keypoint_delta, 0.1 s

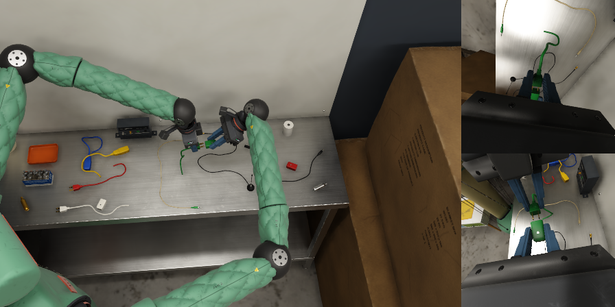R -44 1414 933, -72 67 -17, -22 0 97, 24. L -110 1414 918, 13 99 2, -19 0 98, 20. Camera 1624, 1 85 53, 100 -2 0

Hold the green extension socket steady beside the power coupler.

R500500500495500523506500477 L498500499503499481496499520
